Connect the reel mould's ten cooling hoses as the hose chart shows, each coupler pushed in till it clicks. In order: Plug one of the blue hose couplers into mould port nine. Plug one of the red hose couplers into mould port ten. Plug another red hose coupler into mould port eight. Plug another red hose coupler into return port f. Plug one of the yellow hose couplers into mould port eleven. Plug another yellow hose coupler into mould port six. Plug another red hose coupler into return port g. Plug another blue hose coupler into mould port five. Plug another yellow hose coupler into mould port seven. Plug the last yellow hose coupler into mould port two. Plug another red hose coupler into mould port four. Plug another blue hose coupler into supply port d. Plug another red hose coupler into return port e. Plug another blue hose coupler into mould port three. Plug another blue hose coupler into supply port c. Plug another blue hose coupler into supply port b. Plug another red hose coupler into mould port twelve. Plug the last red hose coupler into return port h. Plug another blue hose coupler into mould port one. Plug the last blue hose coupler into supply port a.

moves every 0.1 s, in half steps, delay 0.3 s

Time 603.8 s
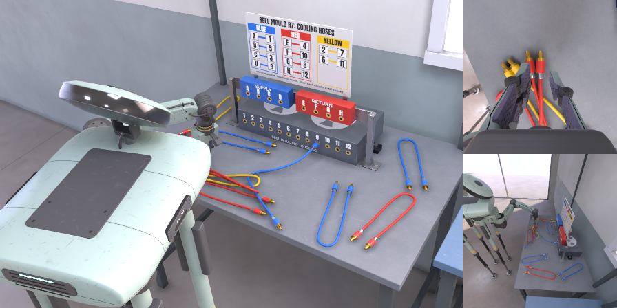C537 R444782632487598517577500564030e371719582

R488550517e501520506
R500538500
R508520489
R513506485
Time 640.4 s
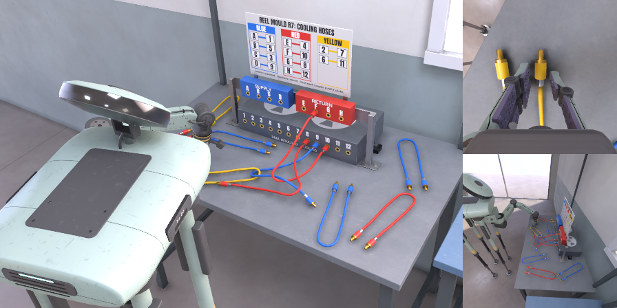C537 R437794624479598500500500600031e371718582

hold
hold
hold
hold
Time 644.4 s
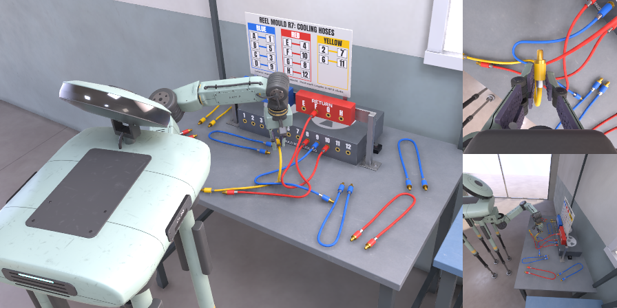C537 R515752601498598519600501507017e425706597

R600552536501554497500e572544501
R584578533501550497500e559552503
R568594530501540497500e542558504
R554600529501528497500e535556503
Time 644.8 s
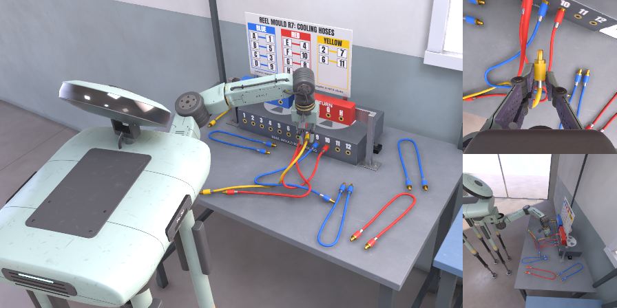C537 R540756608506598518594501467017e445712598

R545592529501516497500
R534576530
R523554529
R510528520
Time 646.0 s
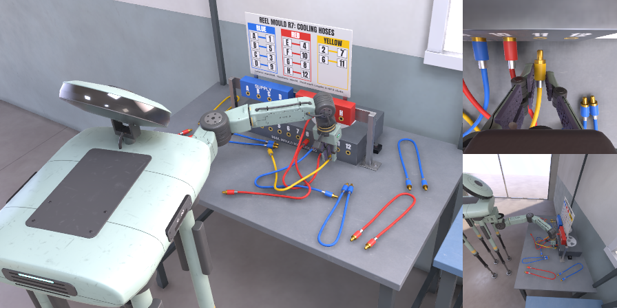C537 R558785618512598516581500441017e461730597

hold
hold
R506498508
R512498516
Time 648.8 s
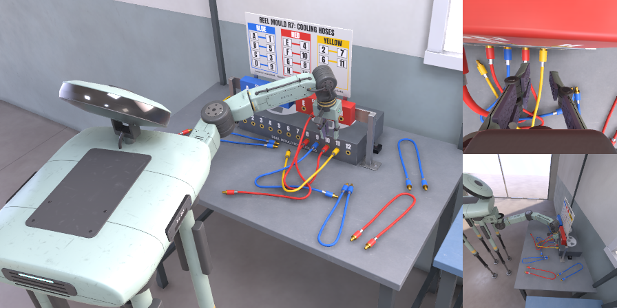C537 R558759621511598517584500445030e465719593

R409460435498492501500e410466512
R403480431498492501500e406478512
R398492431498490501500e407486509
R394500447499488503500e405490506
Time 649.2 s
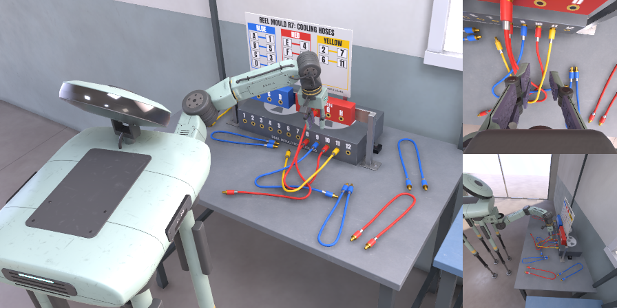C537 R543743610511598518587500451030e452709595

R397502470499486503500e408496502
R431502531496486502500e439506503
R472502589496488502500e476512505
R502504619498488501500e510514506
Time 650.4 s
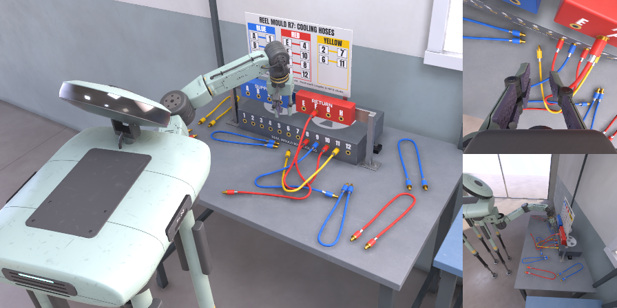C537 R520745637506598518596500472030e433710599

R502582499500496500500e486534509
R502582499500496500500e491534509
R500582500500496500500e491538509
R500568500502496499500e492530506
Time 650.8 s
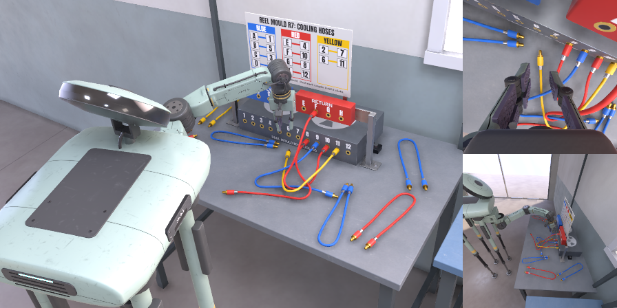C537 R520763639505598520597500475030e432718602

R498556501
R500530500
hold
hold
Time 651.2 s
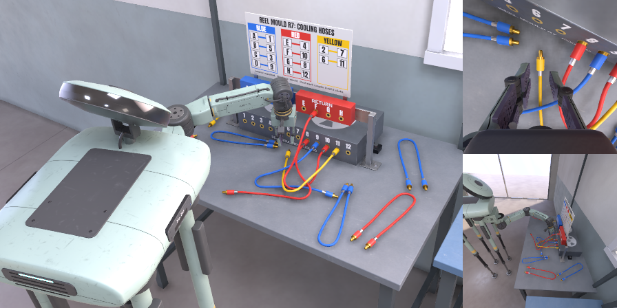C537 R521779639505598521598500478030e431726604

hold
hold
R500518500497500499500
R500538500
R501550502498500501500
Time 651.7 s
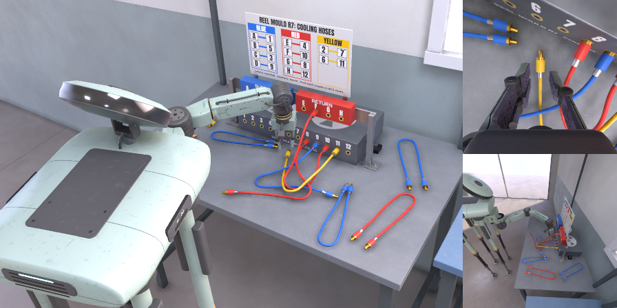C537 R521781639505598521598500478030e430728604

R501550502498500501500
R500542500
R500534500e498510501
R500518500
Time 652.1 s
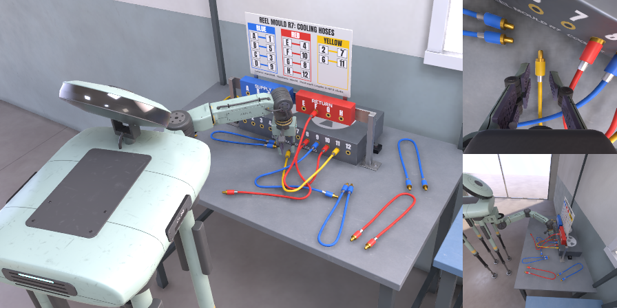C537 R521789639505598519598500478030e430732604

hold
hold
R500502500500500500470
hold
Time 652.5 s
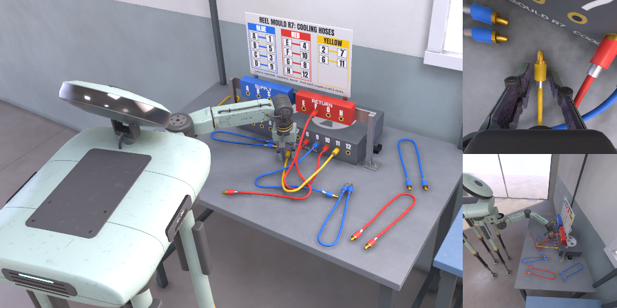C537 R521795639505598519598500478030e430734605

hold
hold
hold
hold
hold
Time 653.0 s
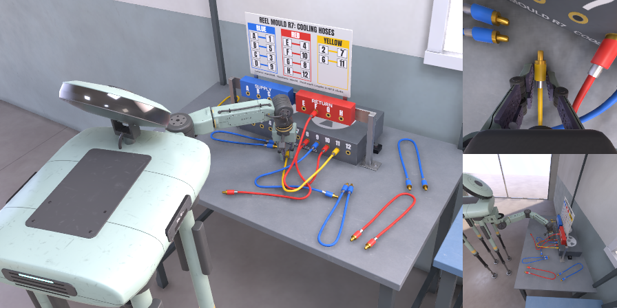C537 R521795639504598519598500478018e430734605

hold
hold
hold
R500492500
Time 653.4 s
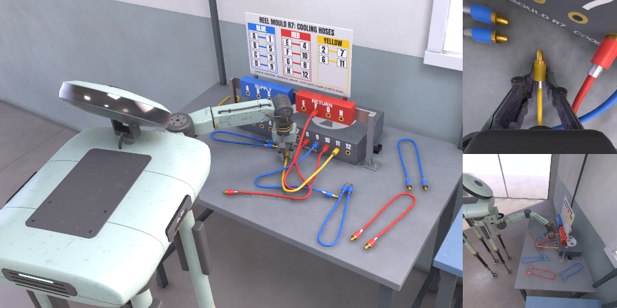C537 R521795639504598519598500478017e430734605

R500474500
R500452500
R500436500
R500434500
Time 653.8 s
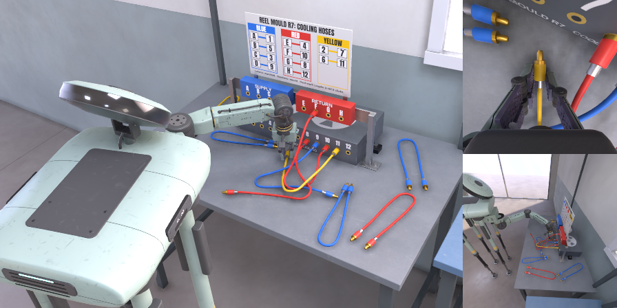C537 R521794639505598519598500478017e430734605

R500444500e505470496
R500462500e505472496
R500482500e504488498
hold
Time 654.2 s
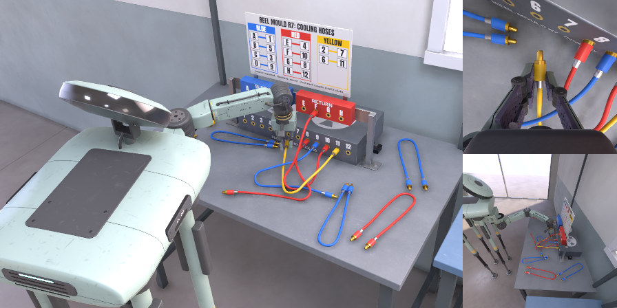C537 R521781639505598519598500478017e431729604

hold
hold
hold
hold
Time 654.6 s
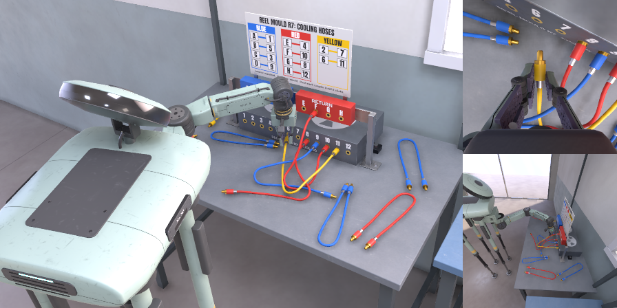C537 R521778639505598519598500478017e431726604

hold
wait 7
R492494502498510501500
R482490504498524501500
R470492512498538501500
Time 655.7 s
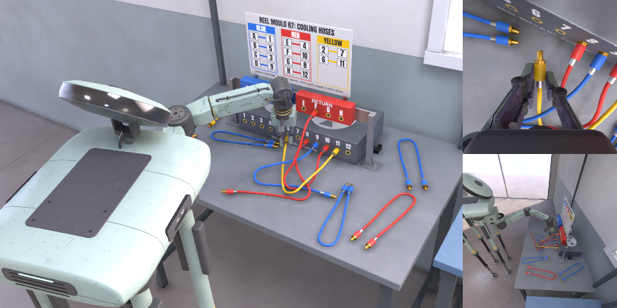C537 R521778639505598519598500478017e431726604

R463498520498548501500e458506500
R473518531498544501500
R491534537500530500500
R506542535500516500500
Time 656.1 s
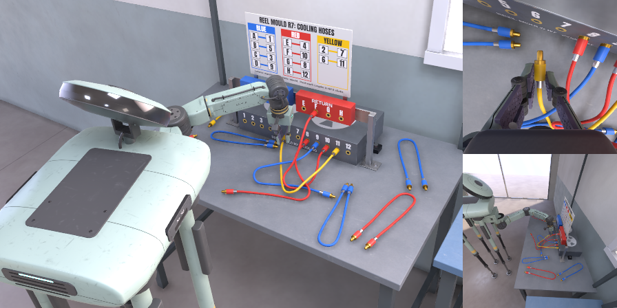C537 R517776640507598518593500463017e427727604

R511534523
R508518512
hold
hold
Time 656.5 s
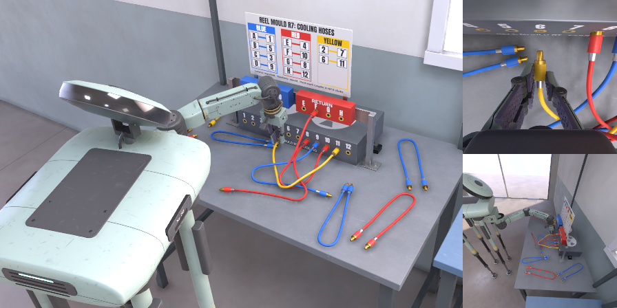C537 R515782648511598515581499442017e424731605

hold
R506500508502502499500
R512500516
R513500518
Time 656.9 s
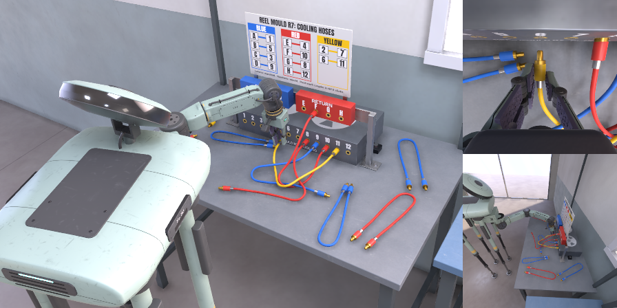C537 R516785649511598515581500442017e426733605

R513498518
R513498518504500498500
R514500520505500497500e515492499
R516500523e517494498
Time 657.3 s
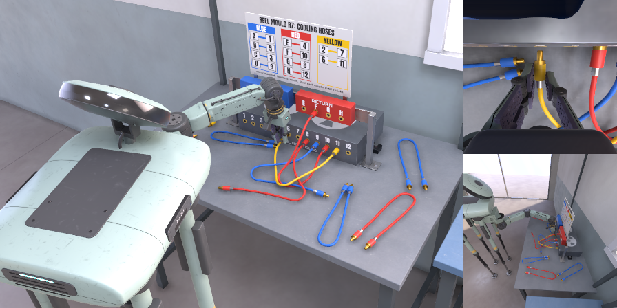C537 R518785652512598515581500441017e429733605

R517498525505500497500
R517500525
hold
hold
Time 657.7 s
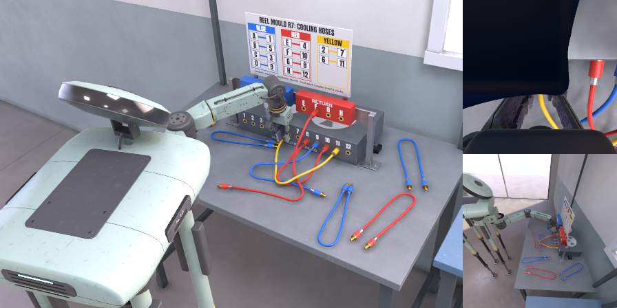C537 R519785654511598516581500441017e432733604

R510498517
R509498514
R503498505503500496500
R500500500501500497513
R499500498
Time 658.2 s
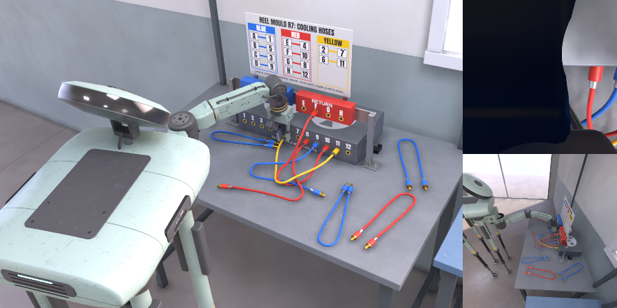C537 R520785655511598516581501441017e434733604

hold
R500500500500502500500
R500500500
R500500500500500500500
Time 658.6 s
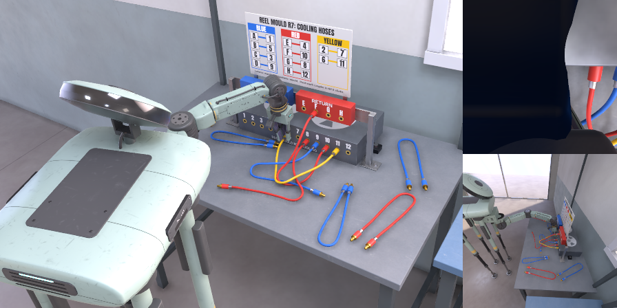C537 R520785655512598516581500441020e433733605

R499492498
R497472499500498500500
R489456490500486500500
R467458469500462500500e465466497
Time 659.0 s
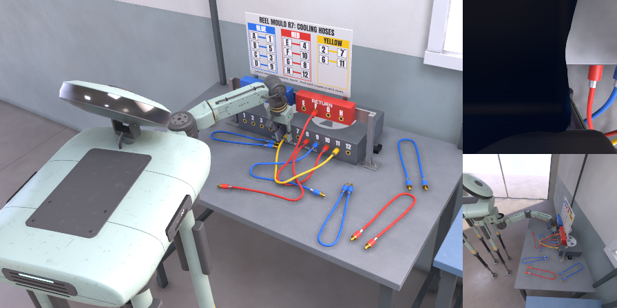C537 R520785655512598516581500441030e433733605

R449472449500440500500e445466496
R439488443500430500500e442474495
R437498439500428500500e444484494
R437504437498430501500e447486492
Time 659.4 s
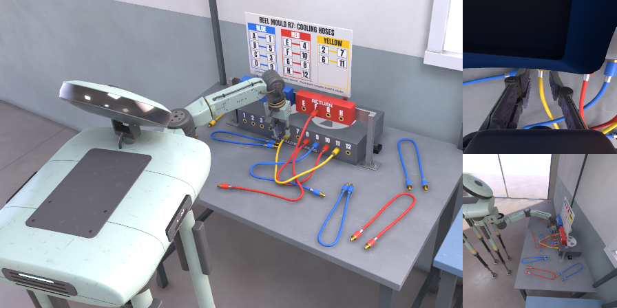C537 R517777652510598518588500452030e429729604

R434506436498432501500e451484490
R438508441498438501500e455488490
R441508442498442501500e457490490
R441508442498444501500e459490489
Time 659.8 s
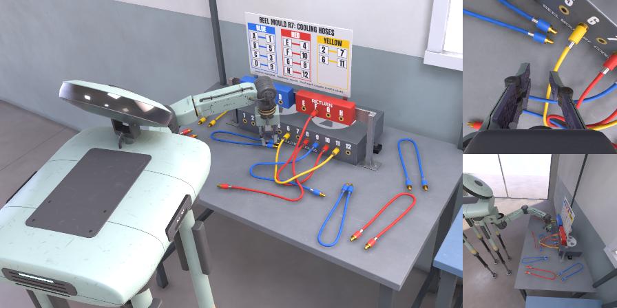C537 R503776639500598521600500503030e417724603

R441508442498444501500e461490488
R441510442498442501500
R441510442498444501500
R442508444498444501500
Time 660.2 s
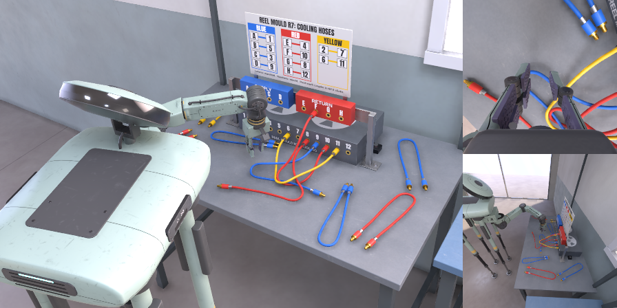C537 R490777627491598519589499545030e407721600

R442508444498444501500e460490482
R443508441498444501500
R447508446498448501500
R457506456498458501500
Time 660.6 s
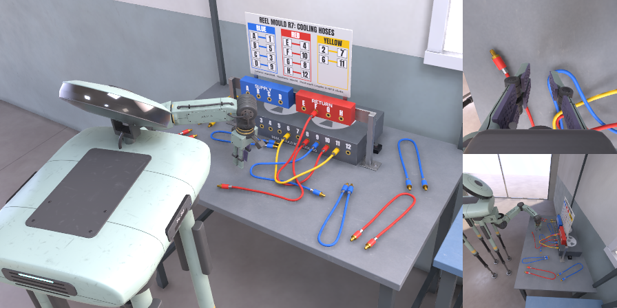C537 R478779615484598514563499578030e397720597

R467506469498470501500
R483504484498484501500
hold
hold
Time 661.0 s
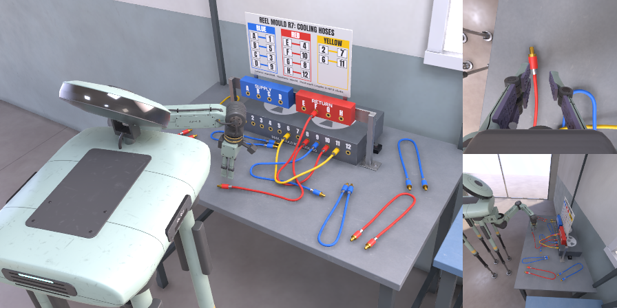C537 R466781604481598507531499595030e388719593

R501518502
R501536502
R502548504
R503548501e501518506
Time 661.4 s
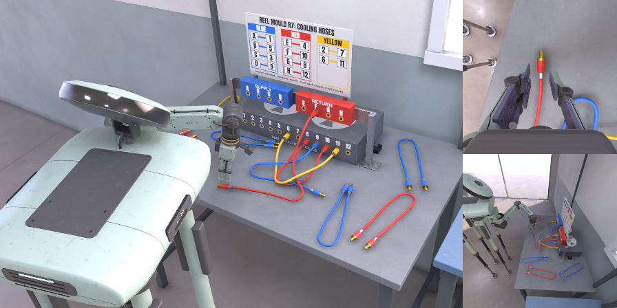C537 R464781601480598505524500597030e386719592

R503542501499500498500e500516504
R501532502e499514503
R500518500
hold
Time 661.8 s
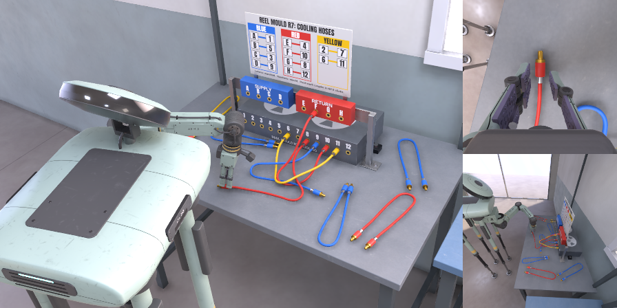C537 R464791602480598505524500597030e387723594

hold
R500500500500500500470
hold
hold
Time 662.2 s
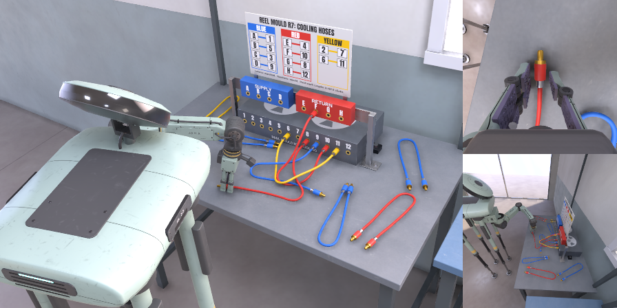C537 R465795602480598504524501597030e387725594

hold
hold
hold
hold
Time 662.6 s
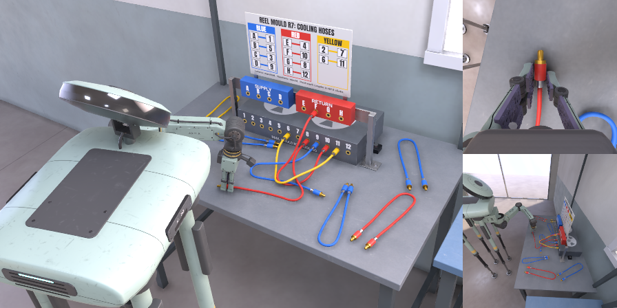C537 R465795602480598504524501597018e387725594

hold
R500498500
R500482500
R500464500
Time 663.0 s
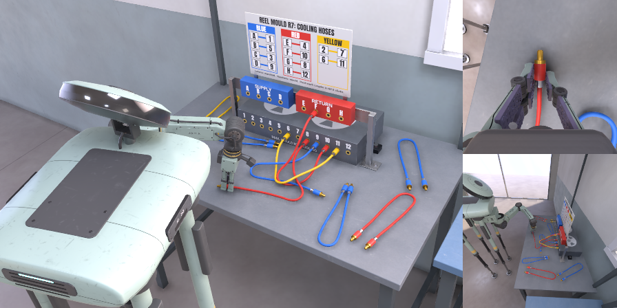C537 R465795602480598504524501597017e387725594

R500444500
R500432500
R500438500
R500454500
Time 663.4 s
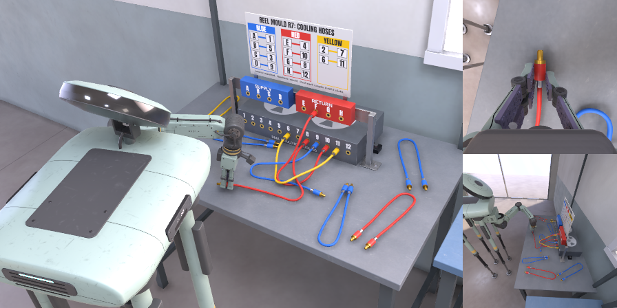C537 R465791602480598504524500597017e387723594

R498474501
hold
hold
hold
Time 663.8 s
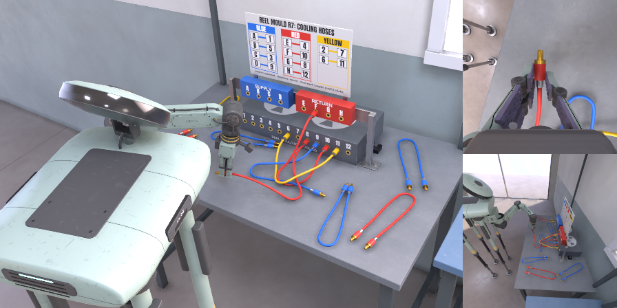C537 R465778602480598504524500597017e386718592

R511484499500512500500e509486500
R521464499500528500500
R535442499500544500500
R543424502500558500500
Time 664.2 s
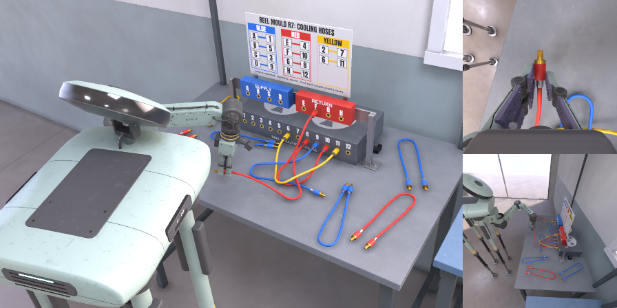C537 R465777602480598504525501597017e386717592

R547414502502566499500
R547412502500568500500
R546412504500568500500e536478505
R546414507498568501500e536478505
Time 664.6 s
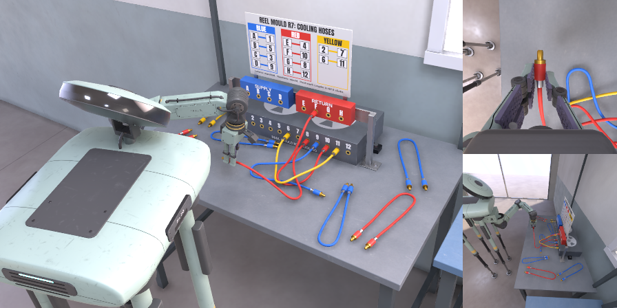C537 R473763602483598511558500582017e392713593

R548422508500568500500
R552436511498568501500
R566456517500568500500e548498512
R575478522500568500500e546484504
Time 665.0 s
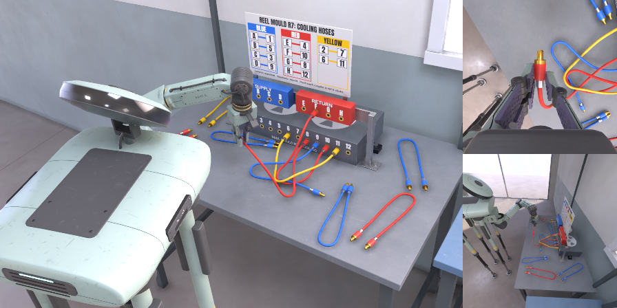C537 R483744603492598518590500543017e400708594

R583490525502570499500e551488504
R586496527501568497500e557508512
R595500532499568498500e570520517
R601502534500560500500e582518514
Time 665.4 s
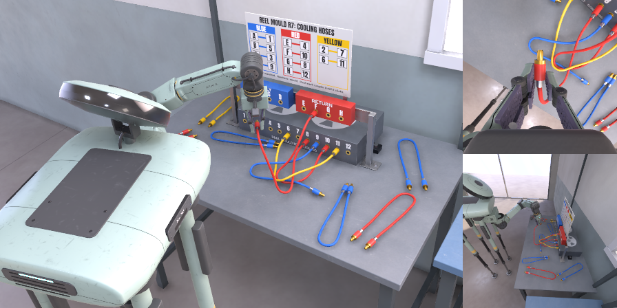C537 R497736607501598520600501493017e410706596

R608502530502546499500e594512506
R611504527501526497500e598506497
R612510526501512497500e606504489
R611520527e607508482
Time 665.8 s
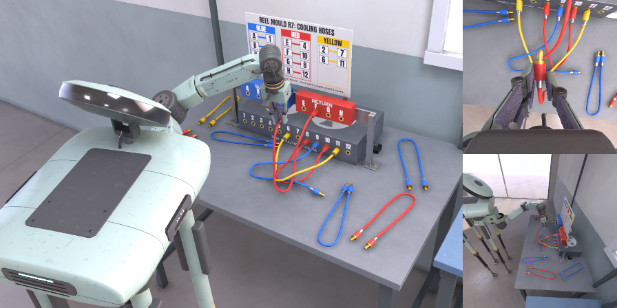C537 R518736613509598516586500449017e426709599

R593540526e588518484
R568558527e561528493
R543558528e538528500
R524544526
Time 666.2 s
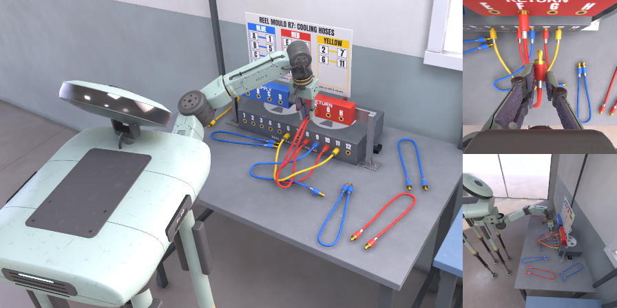C537 R542739618511598515581500441017e449710596

R510524515
hold
hold
hold
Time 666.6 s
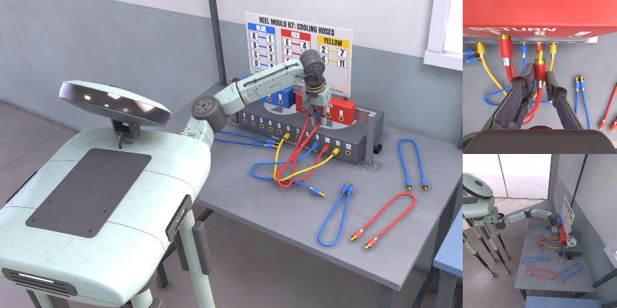C537 R550749624512598516581500441017e458715595

R505500511497498504500
R511500519494498505500
R514500520495500504500
R513500518
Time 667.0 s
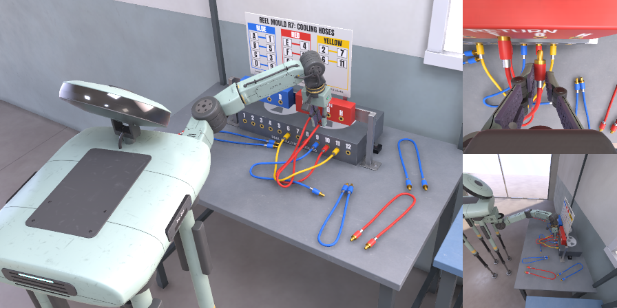C537 R550750624512598516581500442017e458716595

R513498518502500499500
R514500520504500498500
R517500525505498496500
R517500527
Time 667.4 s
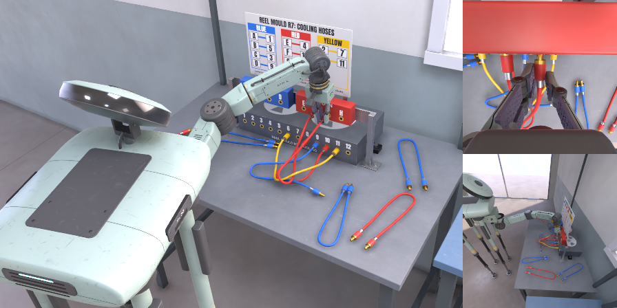C537 R553750628509599513581500442017e465716592

R517500525506500495500
hold
hold
R504500509503500496500
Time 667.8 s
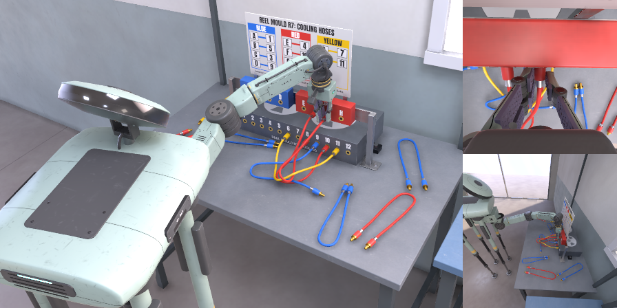C537 R555750630509599513581500442017e470717590

R501500502501500497514
R500500500
R500500500502500499500
hold
